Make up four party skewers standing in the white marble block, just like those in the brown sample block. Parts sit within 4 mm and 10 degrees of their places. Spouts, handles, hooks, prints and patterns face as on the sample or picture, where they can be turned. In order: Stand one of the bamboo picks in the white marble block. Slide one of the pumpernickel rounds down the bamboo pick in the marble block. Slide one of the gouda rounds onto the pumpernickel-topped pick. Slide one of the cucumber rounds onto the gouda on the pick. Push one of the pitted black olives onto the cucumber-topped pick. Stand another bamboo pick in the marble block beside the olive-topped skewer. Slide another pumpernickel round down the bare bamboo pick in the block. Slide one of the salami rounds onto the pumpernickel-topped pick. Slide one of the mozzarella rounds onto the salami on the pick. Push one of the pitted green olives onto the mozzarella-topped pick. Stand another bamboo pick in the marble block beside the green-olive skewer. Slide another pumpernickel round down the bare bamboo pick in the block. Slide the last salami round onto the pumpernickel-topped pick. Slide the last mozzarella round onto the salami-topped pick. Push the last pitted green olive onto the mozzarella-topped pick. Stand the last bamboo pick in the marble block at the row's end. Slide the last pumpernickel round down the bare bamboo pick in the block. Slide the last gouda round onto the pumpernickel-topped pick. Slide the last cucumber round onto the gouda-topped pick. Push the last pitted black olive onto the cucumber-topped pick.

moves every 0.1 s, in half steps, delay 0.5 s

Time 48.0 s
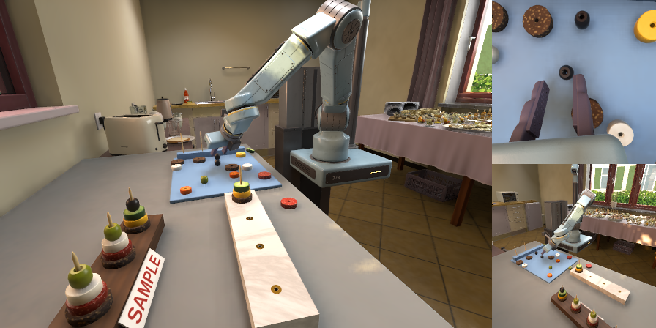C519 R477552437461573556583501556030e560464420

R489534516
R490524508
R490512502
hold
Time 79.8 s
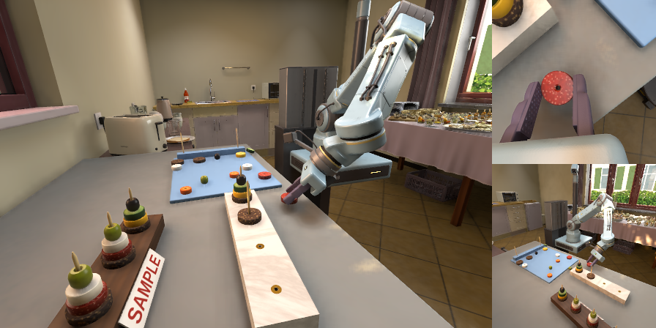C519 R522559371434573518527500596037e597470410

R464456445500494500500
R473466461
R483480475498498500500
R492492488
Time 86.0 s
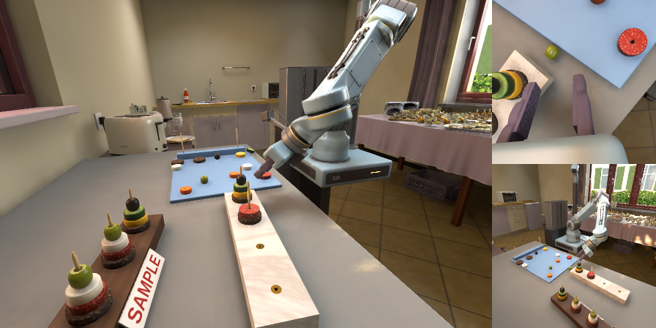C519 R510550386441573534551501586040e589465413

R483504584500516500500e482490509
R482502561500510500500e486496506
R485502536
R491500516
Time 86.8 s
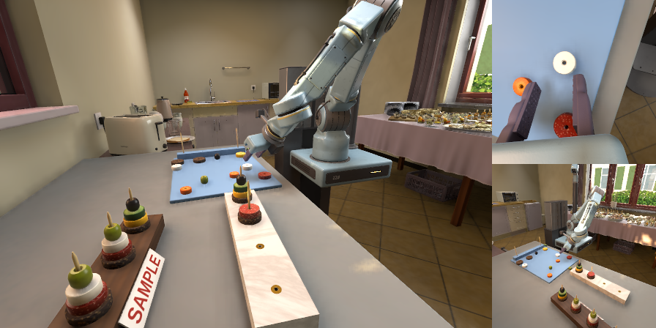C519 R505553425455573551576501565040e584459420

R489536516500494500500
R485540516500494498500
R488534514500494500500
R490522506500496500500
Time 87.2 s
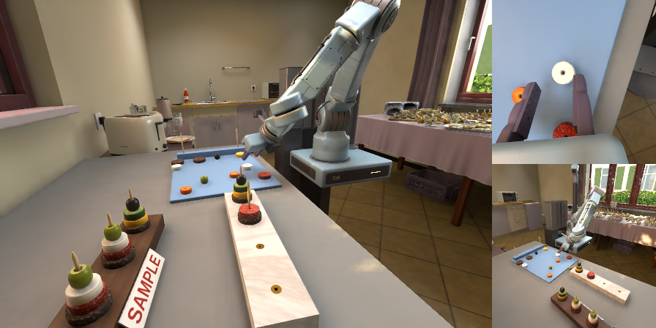C519 R504553427455573551576501565040e583459420

R490510500
R492504498
hold
hold
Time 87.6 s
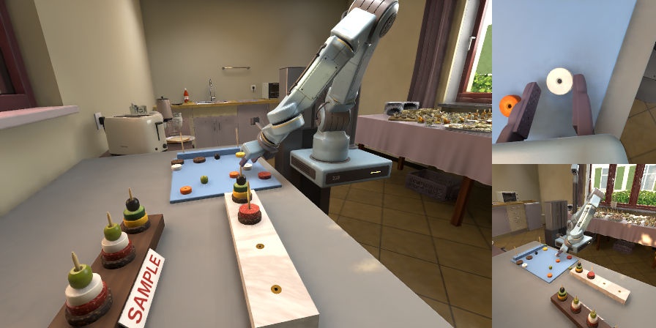C519 R502560430453573550573501568040e580462417

hold
R500500500500500500495
hold
hold
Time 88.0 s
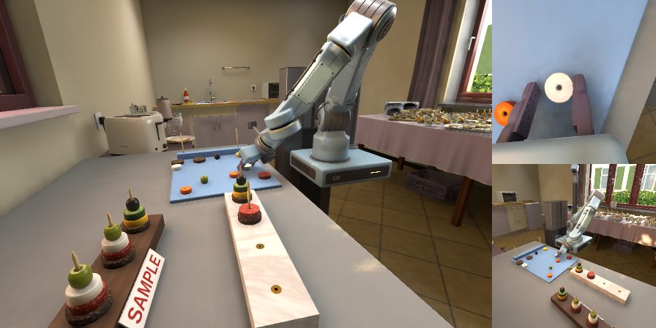C519 R500562430453573549573501569040e578464415

hold
hold
hold
R500500500500500500497
hold
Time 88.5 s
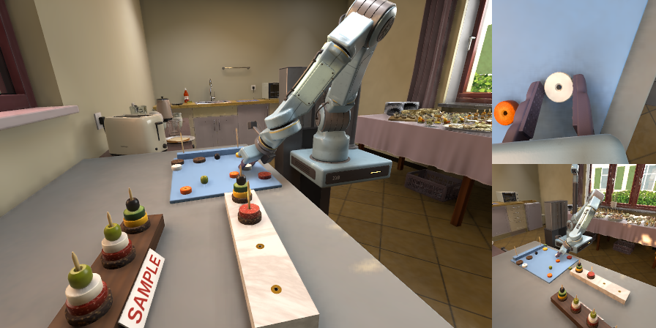C519 R500562430453573549573501569035e578464415

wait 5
R506486494
R511472484
R515456462500498500500
R518444445
R518442427500494500500
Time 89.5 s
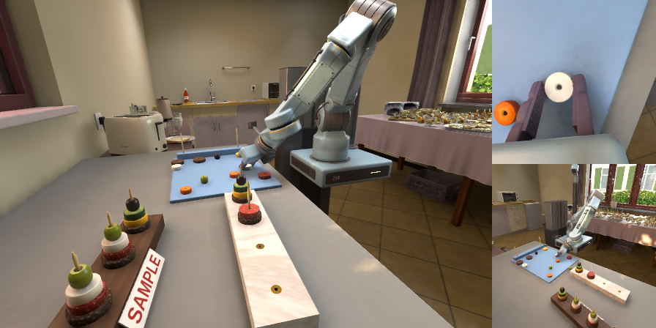C519 R500562430453573549573501569033e578464415

R515448416500490500500
R511458408500490500500
R507464404500490500500
R505470402500490500500e509520476
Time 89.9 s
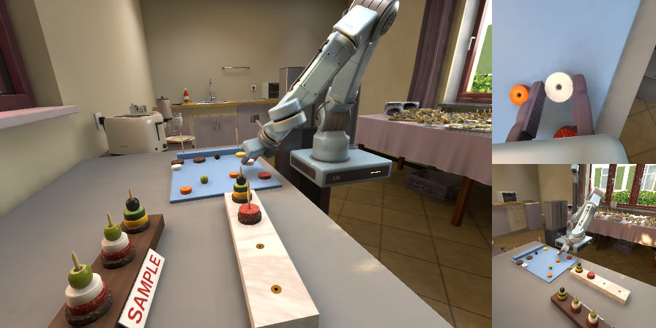C519 R503555424452573549572501569033e581461418

R503474400500488500500
R503476400500488500500
R499478400500490500500
R501478400500490500500
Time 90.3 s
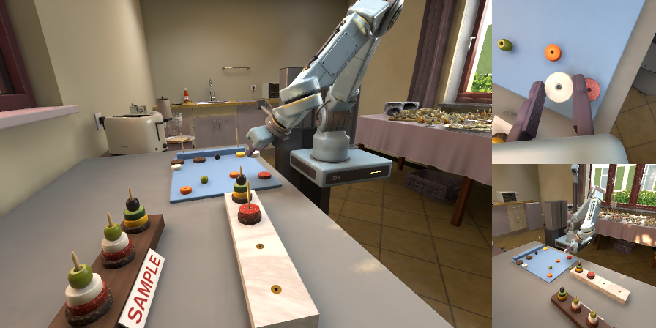C519 R506544405449573545568501574033e585458421

R501480400500490500500
R501482400500488500500
R501484400500488500500
R501488404500492500500
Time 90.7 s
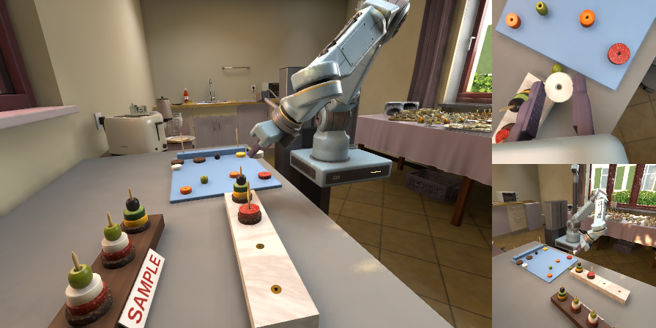C519 R507538383446573541561501579033e586463415

R499494412500494500500
R498506434
R499512460
R501508482
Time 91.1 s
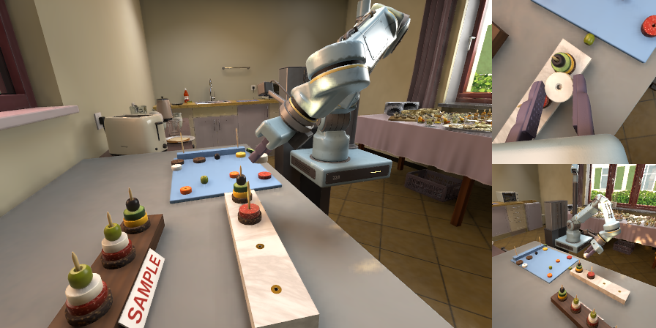C519 R508534361443573537554500584033e583472408

hold
hold
hold
R486502508
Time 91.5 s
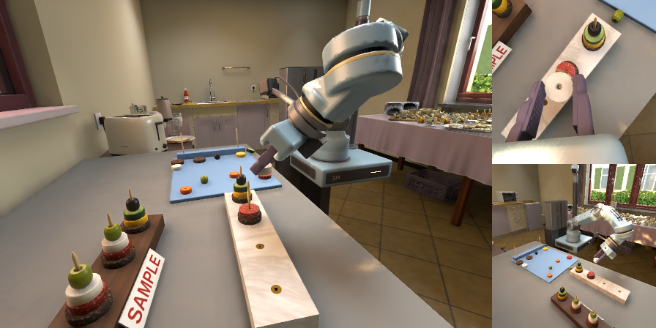C519 R508534345441573535551500586033e576486399

R472502515
R467506517
R476508511
R488514506
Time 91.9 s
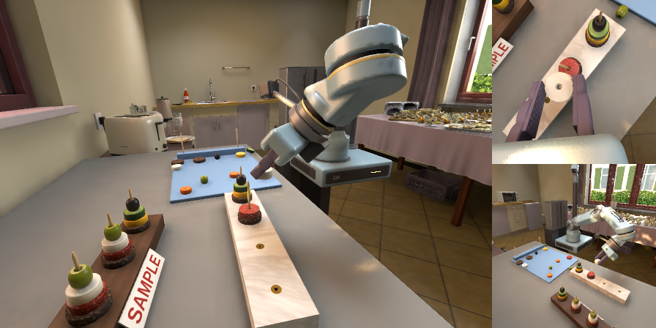C519 R508534343441573535551500586033e575489398

R496518504
R500518500
R500514500498500500508
hold
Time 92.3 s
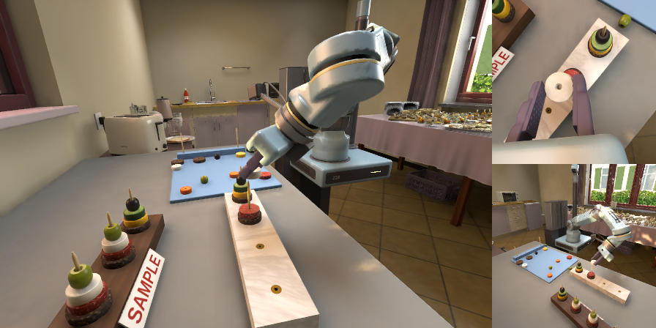C519 R503535346441573535551500586033e573488399

hold
hold
R500498500
R502478502
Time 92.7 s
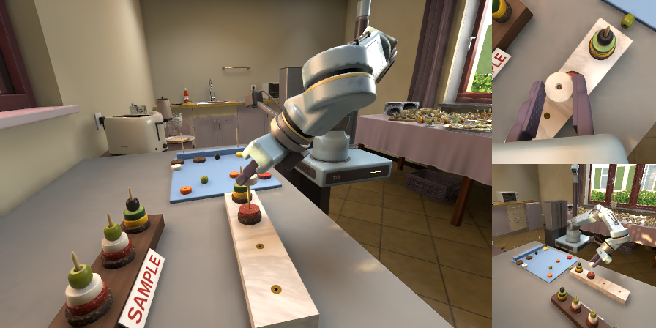C519 R502539346441573535551500586033e572489399

R502460504500500500475
R496474492
R487498480
R489508484
hold
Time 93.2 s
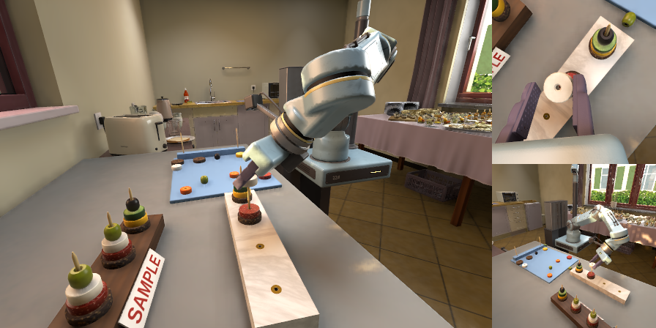C519 R502539347441573534551501586041e573489399

hold
R498500500500498500496
hold
hold
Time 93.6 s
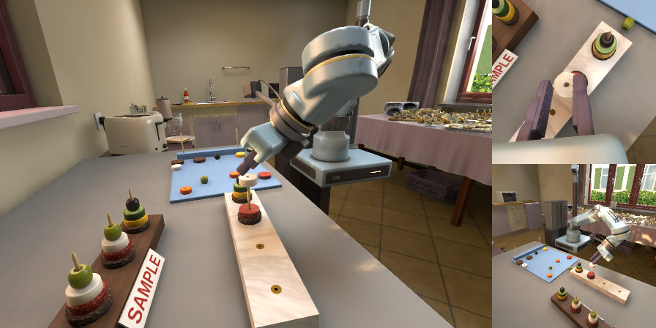C519 R501534345441573534551501586018e570490398

hold
hold
hold
R500510500
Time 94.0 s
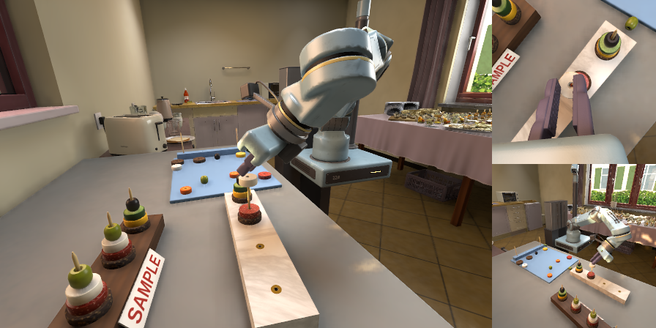C519 R500535344441573534550501586014e570491398

R500522502
R500534502
R500542502
R500548502
R500548502
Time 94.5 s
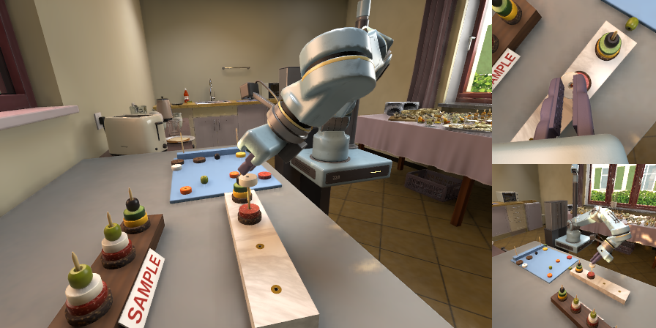C519 R500535344441573534550501587012e570490398

R500536502
R500522500
hold
hold
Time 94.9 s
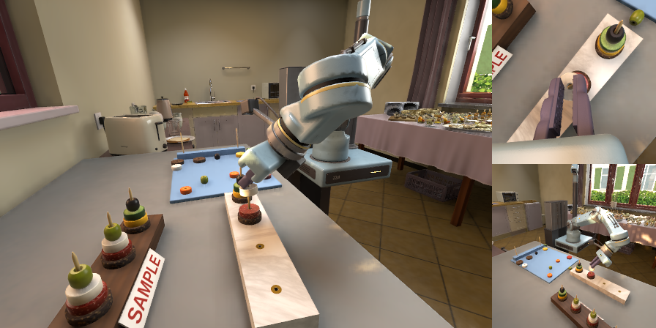C519 R500542345441573534550501587012e570492398

hold
R512492494
R526482485500502500500
R545466473498504498500
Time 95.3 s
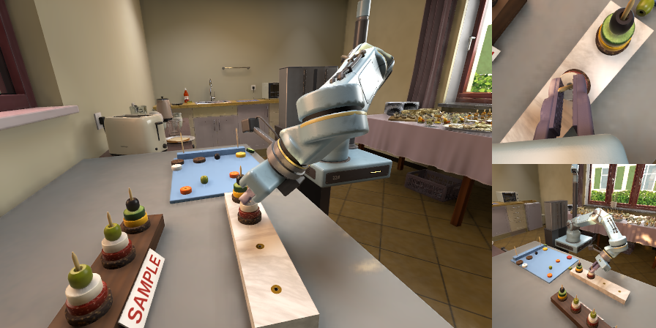C519 R500549345441573534550501587012e571494396

R553458472496506494500
R544456493492510490500
R523460519491516484518
R503462544487520480500e493446528
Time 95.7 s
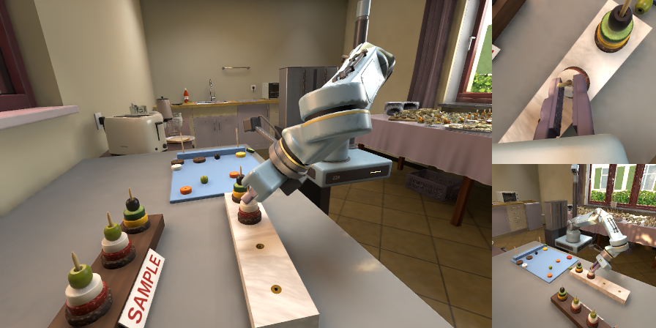C519 R502548344441573534550501586012e571494396

R486468558483522477500e489432540
R480472565483524479500e481428545
R476478567481524479500e474430549
R478482565481524479500
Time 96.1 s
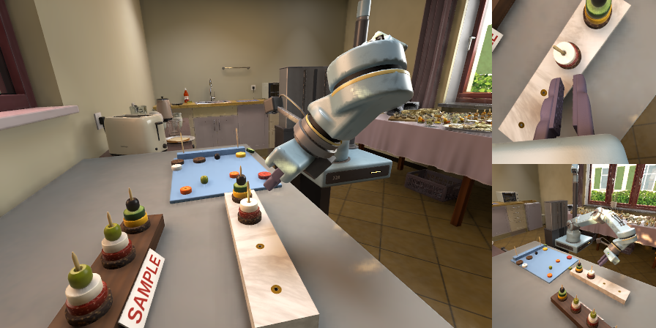C519 R512539341447578534556501583012e574493397

R476484565479524481500
R474492565479524481500
R474502565479522483500
R474520561477522483500
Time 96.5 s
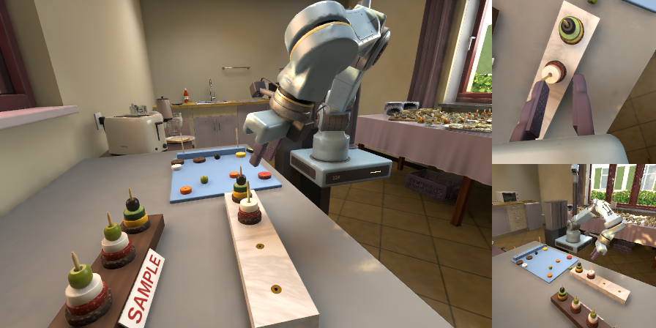C519 R508533354467589531569501572030e571479404

R478534557474524485500
R480548549474524487500
R487558538474522487500
R491568528476520489500
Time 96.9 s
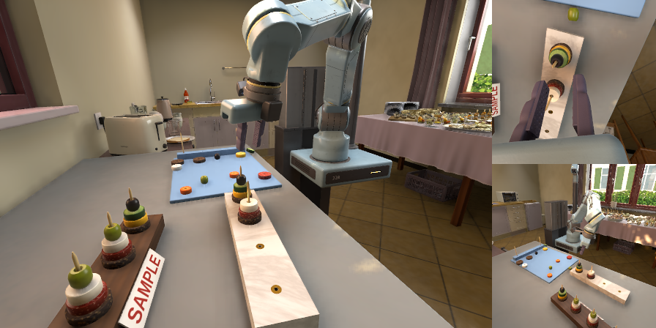C519 R503530369485597520581501558030e565466416

R493572522480518491500
R496560512488512496500e480512497
R496544506494506498500e490512492
R500522502
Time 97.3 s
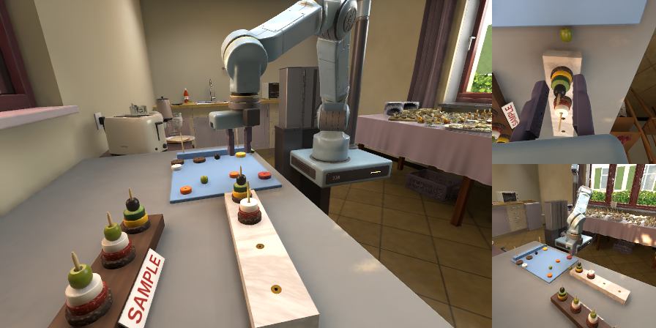C519 R498539380498600502590501543030e560459426

hold
hold
hold
R502520498
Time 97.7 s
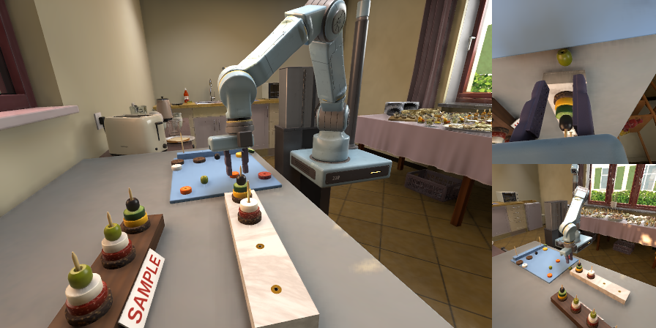C519 R496553384503599490595501532030e554459428

R502542498
R500548496
R500542498
R498528498
R494514496
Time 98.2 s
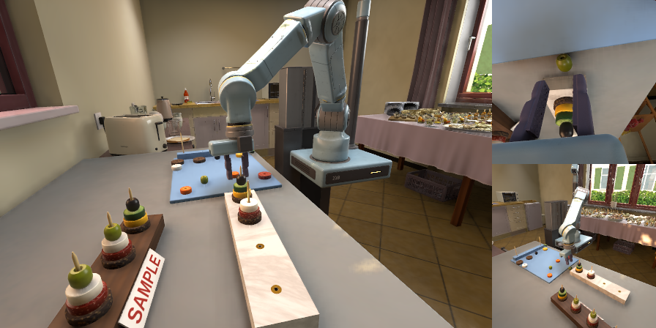C519 R496555385503599489595501532030e553460428

hold
hold
hold
R500500500500500500487
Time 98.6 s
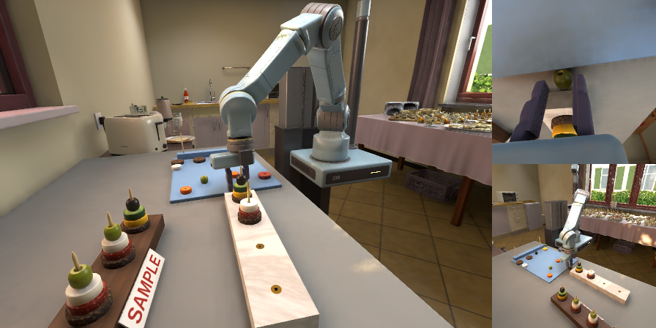C519 R496564384503599489595501532030e550464425

hold
hold
hold
R500500500500500500494
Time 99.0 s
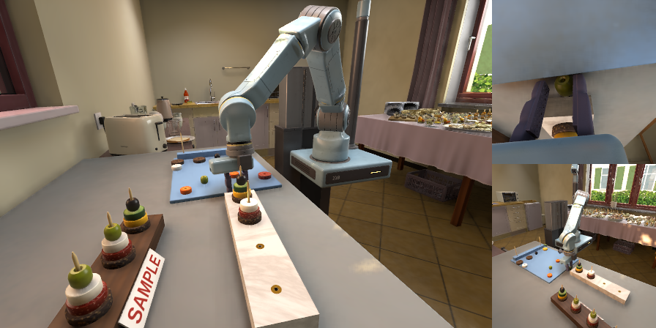C519 R496566384503599489595501532030e549465424

hold
hold
R500484498500500500506
R502464494
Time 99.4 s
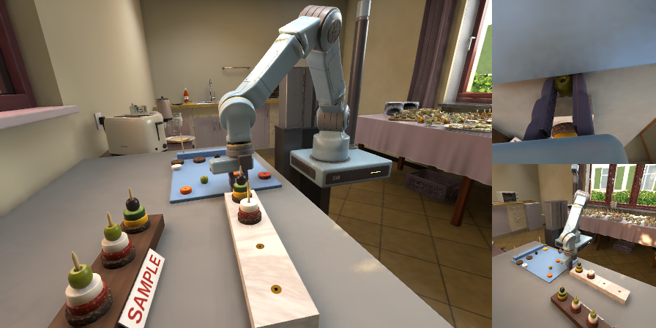C519 R496566384503599489595501532019e549465424

R504440486508496502500
R509426478516492507500
R509428478524488511500
R507438480528484511500
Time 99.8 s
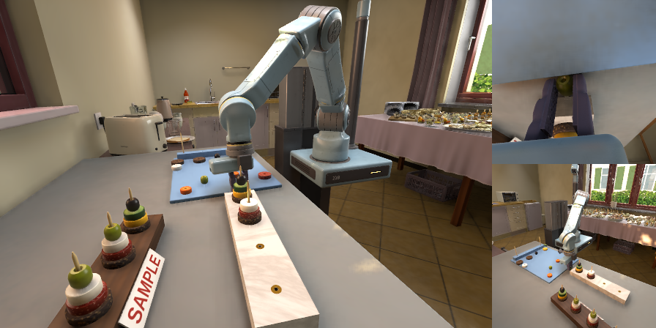C519 R496566384503599489595501532018e549465424

R507448478530482513500
R509450478532482515500e535520465
R511450476532484515500
R511454474529484517500
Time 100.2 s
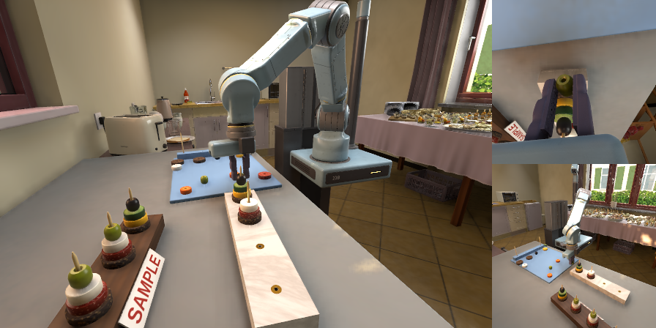C519 R497552380500600497593501536018e555462424

R511454472527484517500
R513456470527484519500
R513458468527482519500
R515458466527482519500
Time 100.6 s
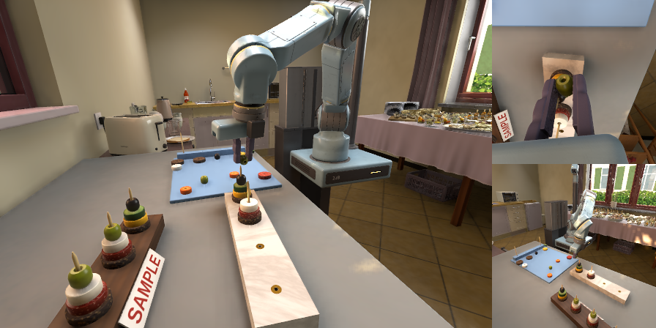C519 R499540375489598519588501548019e562464419

R515460464527484521500
R515464464525484523500
R519466463525484523500
R519468461523484523500
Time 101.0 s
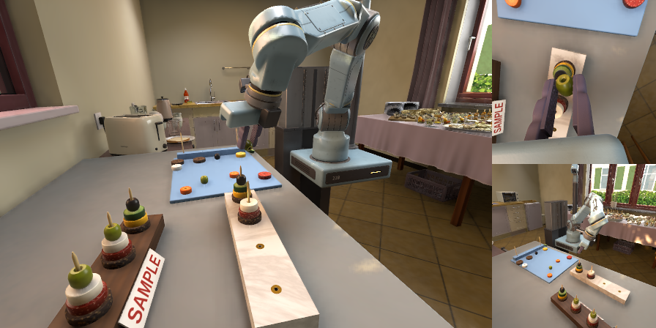C519 R502529369472589536581501558019e568470412

R519472457523482523500
R519474457523482525500
R519482455521484525500
R522490453521484527500
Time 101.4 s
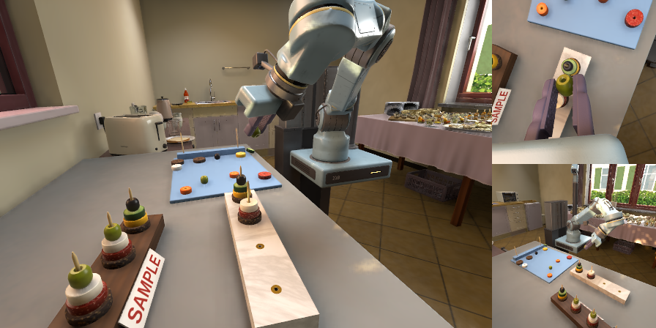C519 R506520361454575548573501568019e574477405

R519504455521484527500
R519520457519484527500
R513536466517482529500
R509548476517482529500
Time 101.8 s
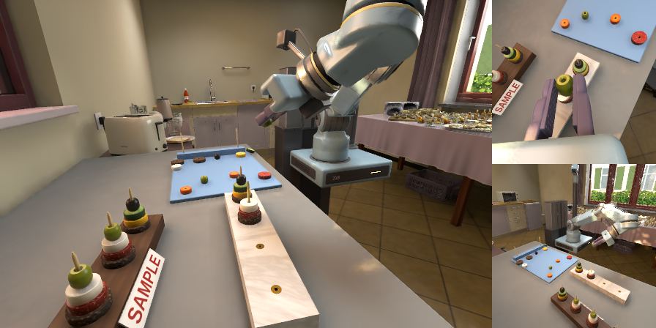C519 R511514352435556552563501577019e579487399

R505560484515484526500
R500568490513486522500
R498558496508492514500
R498542500502496506500
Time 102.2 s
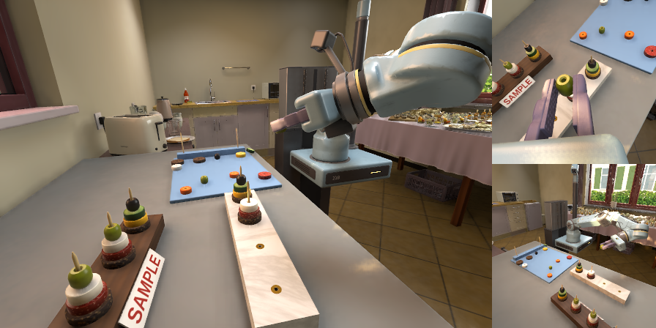C519 R515516342420533550553501585019e583499393

R498522502
R502506500500500500500
R500500500
hold
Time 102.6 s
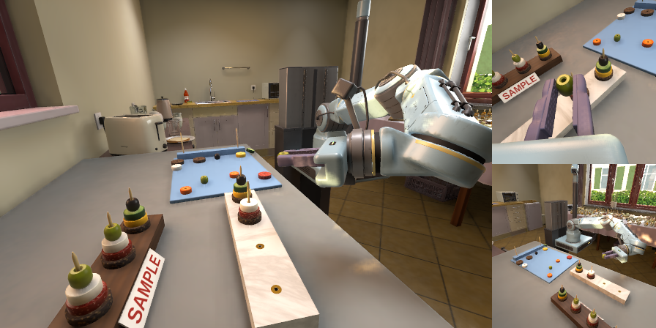C519 R516529339410512543543500590018e593507391

hold
hold
R480500509
R457502519
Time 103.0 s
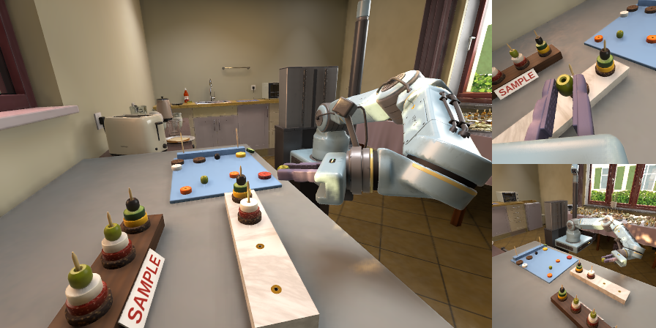C519 R516533339410510542542501591018e594510390

R443502524
R445504522
R455506519
R472508513
R488512506
